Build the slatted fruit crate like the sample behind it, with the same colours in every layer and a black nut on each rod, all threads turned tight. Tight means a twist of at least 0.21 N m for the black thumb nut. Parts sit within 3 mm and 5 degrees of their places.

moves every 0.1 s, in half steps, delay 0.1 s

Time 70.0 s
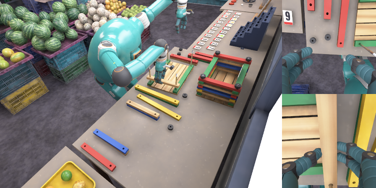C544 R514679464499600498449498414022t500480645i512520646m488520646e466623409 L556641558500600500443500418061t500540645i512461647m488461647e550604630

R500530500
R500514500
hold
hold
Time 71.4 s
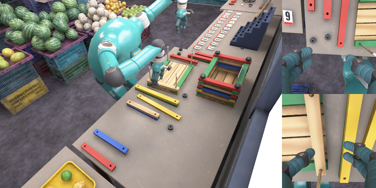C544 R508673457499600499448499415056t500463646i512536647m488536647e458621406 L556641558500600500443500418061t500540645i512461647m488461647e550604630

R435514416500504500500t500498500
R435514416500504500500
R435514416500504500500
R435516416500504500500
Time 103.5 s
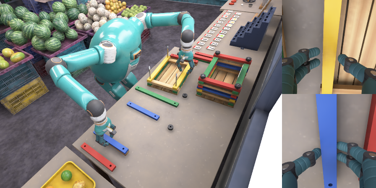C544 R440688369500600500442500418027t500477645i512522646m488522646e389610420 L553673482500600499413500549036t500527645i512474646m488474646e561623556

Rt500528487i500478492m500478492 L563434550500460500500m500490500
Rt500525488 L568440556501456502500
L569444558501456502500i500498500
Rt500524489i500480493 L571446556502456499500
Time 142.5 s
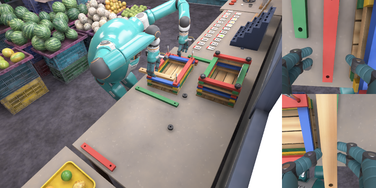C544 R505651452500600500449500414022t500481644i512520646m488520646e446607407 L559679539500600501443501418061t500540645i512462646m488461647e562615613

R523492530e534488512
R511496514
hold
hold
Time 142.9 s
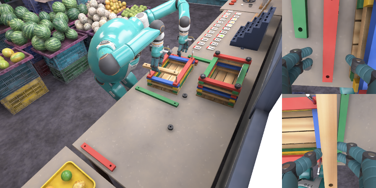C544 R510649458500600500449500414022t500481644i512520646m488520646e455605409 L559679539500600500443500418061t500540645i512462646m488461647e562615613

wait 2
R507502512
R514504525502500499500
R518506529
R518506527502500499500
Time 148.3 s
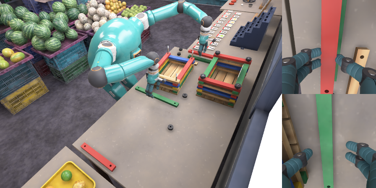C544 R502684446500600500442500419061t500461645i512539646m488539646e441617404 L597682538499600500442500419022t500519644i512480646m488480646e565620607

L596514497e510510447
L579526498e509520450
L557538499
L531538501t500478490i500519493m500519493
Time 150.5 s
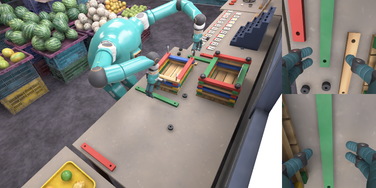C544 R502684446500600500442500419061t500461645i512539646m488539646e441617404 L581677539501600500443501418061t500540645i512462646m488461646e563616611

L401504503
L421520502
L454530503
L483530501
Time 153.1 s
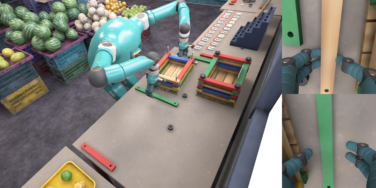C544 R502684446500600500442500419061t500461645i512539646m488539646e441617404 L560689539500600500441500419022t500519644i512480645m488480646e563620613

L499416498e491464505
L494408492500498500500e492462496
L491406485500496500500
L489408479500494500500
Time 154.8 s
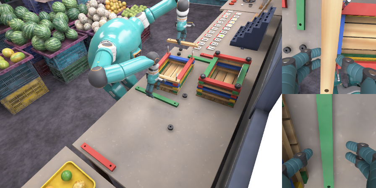C544 R502684446500600500442500419061t500461645i512539646m488539646e441617404 L552649528500600500449500414022t500519644i512480645m488480646e561602602

L479506473499498498500
L484508482
L491508489
L496510495
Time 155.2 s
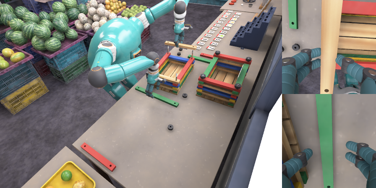C544 R502684446500600500442500419061t500461645i512539646m488539646e441617404 L548651523501600500449500414022t500519644i512480645m488480646e562602597

L500512500
L501516502
L500518500
L500522500
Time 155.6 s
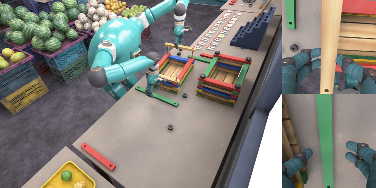C544 R502684446500600500442500419061t500461645i512539646m488539646e441617404 L548654523500600500450500414022t500519644i512480645m488480646e562603596

L498524501
L498524501
L500520500
L498512501
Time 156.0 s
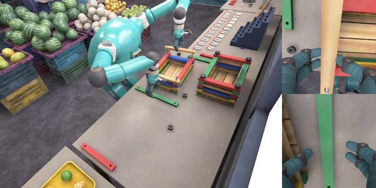C544 R502684446500600500442500419061t500461645i512539646m488539646e441617404 L548659523501600499450500414022t500519644i512480645m488480646e563605596

hold
hold
L500514500503500498500e500496493
L500530500505500496500
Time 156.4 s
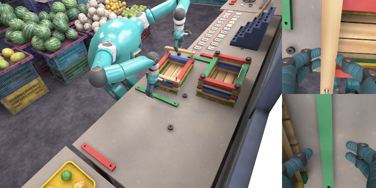C544 R502684446500600500442500419061t500461645i512539646m488539646e441617404 L548660523501600500450500414022t500519644i512480645m488480646e563606596

L499538498505500496500
L500538500
L500530500
L498520501
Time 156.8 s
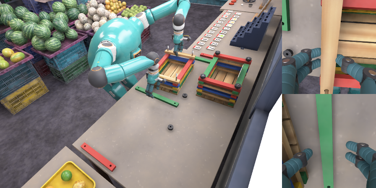C544 R502684445500600500442500419061t500461645i512539646m488539646e441617404 L548668523503600503450504414022t500519644i512480645m488480646e564608594

hold
hold
R503522500t500504500i500496500m500496500 Lt500482493i500516495m500516494
R506544501500502500500t500512500i500488500m500488500 L500500500t500494498i500505498m500506498
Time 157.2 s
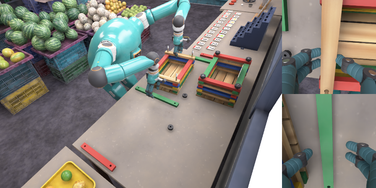C544 R502684446500600500442500419061t500461645i512539646m488539646e441617404 L548669523503600502450504414022t500519644i512480645m488480646e564609594

R506540501m500488500 Lt500501500i500499500m500499500
R503526500t500512500i500488500m500488500 L500494500t500502500i500498500m500498500
R500512500t500512500i500488500m500488500 L501476502t500503500i500497500m500497500
Rt500507500i500492500m500493500 L507456500t500503500i500496500m500496500
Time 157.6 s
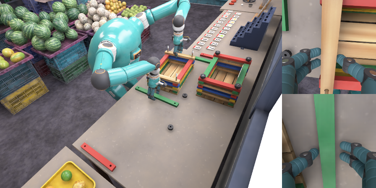C544 R503692446500600500441500419036t500473645i512526646m488526647e443620403 L548668523503600503450504414027t500522644i512478646m488478646e564609594

Rt500507498i500495499m500494499 L531442501t500514500i500488500m500487500
R500502500t500518493i500487496m500486495 L558438503500502500500t500516501i500485500m500485500
Rt500527487i500480492m500479492 L578446506500504503500
Rt500525488 L589456507t500507501i500493501e496492511
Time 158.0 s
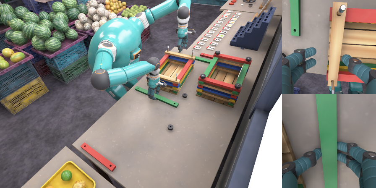C544 R503692446500600500441500419023t500480644i512520646m488520646e443620403 L556656523502600502449503414052t500535645i512466646m488466646e563605596

Rt500524489i500480492m500479492 L593470507500504500500e498496504
L595486505499504498500m500498501e502504496
Ri500480493 L589518507500504500500t500501500i500499500e506518495
R500496500t500523490 L579548507500504500500e509528498
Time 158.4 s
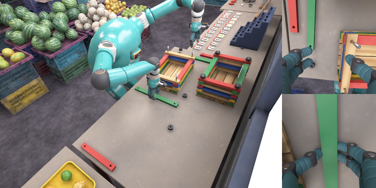C544 R503692446500600500441500419022t500481644i512520646m488520646e443620403 L577651525501600501446502416061t500539645i512461647m488461646e563605597

R500478500 L569568505e510534497
R502456499 L564576504497502500500e512540496
R502426499t500523490i500481493m500481493 L560580507497504500500e510540497
R501402502500502500500 L558578506
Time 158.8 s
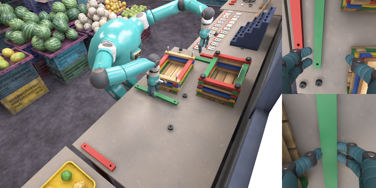C544 R503685446500600500441500419022t500481644i512520646m488520646e442619403 L592666526500600500444500417062t500540645i512461647m488461647e565612596

R503394508500508500500t500522490i500482493 L552570505500502500500
R505394514500512500500e511462511 L545560503
R509396521501516502500e524460515 L532544503499502498500
R512402529501522502500 L520528503
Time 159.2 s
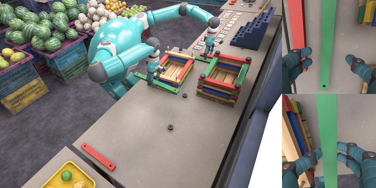C544 R504662448501600500436500423022t500481644i512520646m488520646e442611405 L603680527499600500443500418062t500540645i512461647m488461647e567620593

R516432543498534501500 L508512501
R518466557498544501500 L503502500
R522488561500548500500
R523496563500550500500 L500500500
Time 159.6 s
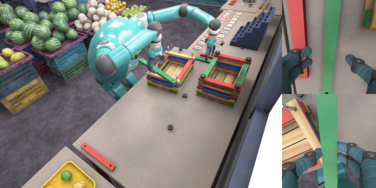C544 R507649458500600500417500444022t500481644i512520646m488520646e452605408 L605683527500600500443500418062t500540645i512461647m488461647e567622592

R522500564500550500500
R520502563502550499500e549478528
R520500563502550499500e547474532
R520500563500550500500
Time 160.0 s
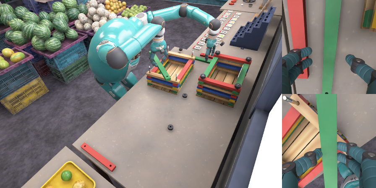C544 R512649474500600500402500483022t500481644i512520646m488520646e467600416 L605683527500600500443500418062t500540645i512461647m488461647e567622592

R520500563500550500500
R522500561499550498500
R522500564499550498500
R520500563502550499500
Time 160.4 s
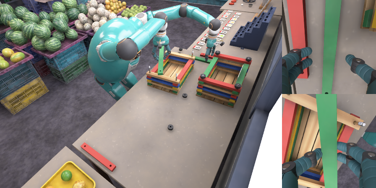C544 R517649486500600499401500516022t500481644i512520646m488520646e475596422 L605683527500600500443500418062t500540645i512461647m488461647e567622592

R518498557502546499500
R517498548500540500500e529478541
R512500536500528500500
R508500524502518499500
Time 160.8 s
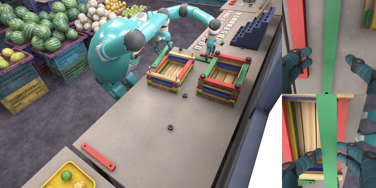C544 R520649498500600500411500546022t500481644i512520646m488520646e484592432 L605683527500600500443500418062t500540645i512461647m488461647e567622592

hold
R501500502
R500500500500500500500t500521491m500482493
hold
hold
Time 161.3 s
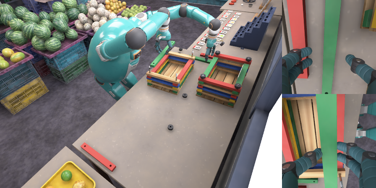C544 R521649500500600500414500551022t500481644i512520646m488520646e485591434 L605683527500600500443500418062t500540645i512461647m488461647e567622592

R488500507
R477502515
R472504519500502500500
R473506518
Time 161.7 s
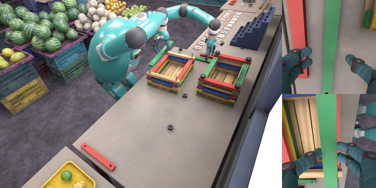C544 R518649502500600500414500551022t500481644i512520646m488520646e485590435 L605683527500600500443500418062t500540645i512461647m488461647e567622592

R481508512
R489508506
R495510504
R498512501
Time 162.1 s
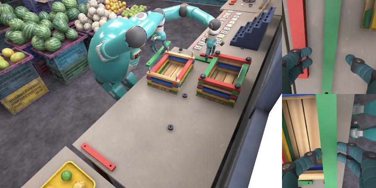C544 R514652504500600500415500552022t500481644i512520646m488520646e486590436 L605683527500600500443500418062t500540645i512461647m488461647e567622592

R500514500
R502518499
R500522500
R498524501
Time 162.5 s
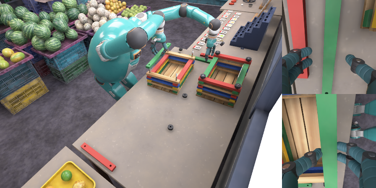C544 R514655504500600500415500552022t500481644i512520646m488520646e487591435 L605683527500600500443500418062t500540645i512461647m488461647e567622592

R500524500
R500520500
R498512501
hold
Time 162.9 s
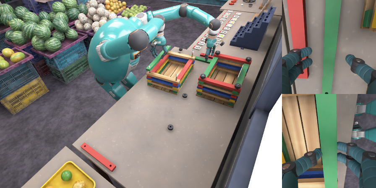C544 R514660504500600500415500552022t500481644i512520646m488520646e488593435 L605683527500600500443500418062t500540645i512461647m488461647e567622592

hold
hold
R500514497501500502500
R500530497504500505500e505514496
R500530497
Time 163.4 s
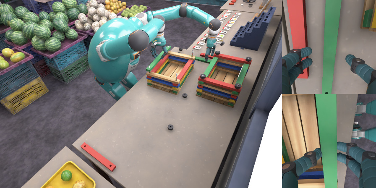C544 R514661504500600500415499552022t500481644i512520646m488520646e488594435 L605683527500600500443500418062t500540645i512461647m488461647e567622592

R500522500
hold
R500504500
hold
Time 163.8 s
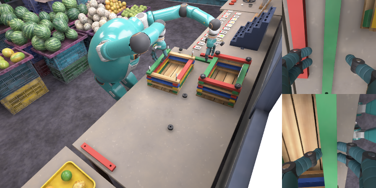C544 R514666504498600502415497552022t500481644i512520646m488520646e489596434 L605683527500600500443500418062t500540645i512461647m488461647e567622592

hold
R500500500t500516494i500486495m500486495 L500522497t500496500i500504500m500504500
Rt500506499i500495499m500495499 L502542496500502500500t500488500i500512500m500512500
R500498500t500499500i500501500m500501500 L500540497t500488500i500512500m500512500
R502492499t500498500i500502500m500502500 L502524499500502500500t500488500i500512500m500513500
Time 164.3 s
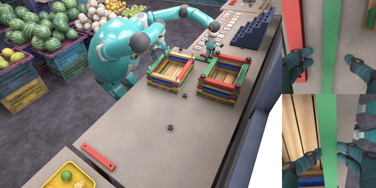C544 R514666504498600502415497552023t500480645i512520646m488520646e489596434 L605687526500600500442500418054t500536645i512464647m488464647e568624591

R500472497t500497500i500503500m500503500 L500510500t500488500i500512500m500513500
R497450487500496500500t500497500i500504500m500504500 Lt500497499i500503499m500503499
R490444455500488500500t500488500i500512500m500512500 L500500500t500488496i500510497m500510497
R485450421500482500500t500484500i500515500m500515500 Lt500496500i500505500m500505500
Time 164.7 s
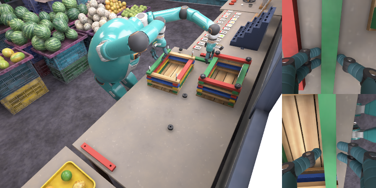C544 R514660503498600502414497551029t500477645i512523646m488523646e487594433 L605691526500600500442500419027t500522645i512478647m488478647e568626591

R479460400500476500500t500486500i500513500m500513500 Lt500490498i500508499m500509498
R475472395500474500500 Lt500481493i500515496m500516495
R472486395500474500500e409518441 Lt500474487i500520492m500521491
R470496395498474501500e407520448 Lt500477489i500517493m500518493
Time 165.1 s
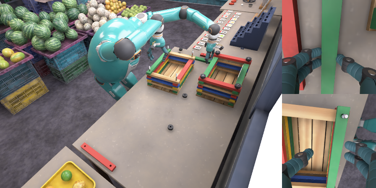C544 R510651483498600502407498536059t500461645i512538646m488538646e470596419 L605691526500600500442500419023t500520645i512480647m488480647e568626591

R467502394498474501500e405526455 Lt500478490m500518493
R465508396500472500500e404530463 L500498500t500480492i500517494
R464516397500472500500e401530470 L500480500i500516494m500517494
R462522398499474498500 L499456498
